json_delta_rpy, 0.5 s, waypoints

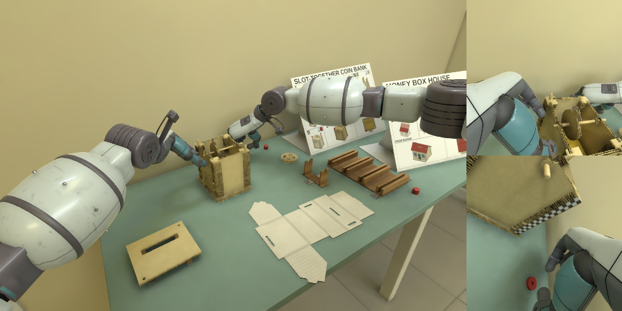R 1021 -70 32, 39 -14 -91, 35 94 1, 18, tips 24 30 133, 26 83 135, 8 54 92. L 869 141 133, 9 -70 -71, -99 -13 0, 29, tips 21 -24 153, 22 -92 155, 9 -54 93. Base. Camera 209 265 517, 81 -30 -51, -37 -93 -6

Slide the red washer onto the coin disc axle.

{"right": {"position": {"x": -0.8, "y": -1.0, "z": -29.7}, "rotation": {"roll": -0.3, "pitch": -0.4, "yaw": 0.0}, "grip": 0.16, "thumb": {"thumb_x": 0.0, "thumb_y": 0.4, "thumb_z": 0.3}, "index": {"index_x": 0.0, "index_y": 2.0, "index_z": 1.0}, "middle": {"middle_x": -0.8, "middle_y": -0.2, "middle_z": 0.8}}, "left": {"position": {"x": -0.1, "y": -0.1, "z": 0.3}, "thumb": {"thumb_x": 0.1, "thumb_y": 0.3, "thumb_z": 0.0}, "index": {"index_x": -0.6, "index_y": 0.6, "index_z": -0.1}, "middle": {"middle_x": 0.0, "middle_y": 0.4, "middle_z": -0.7}}}
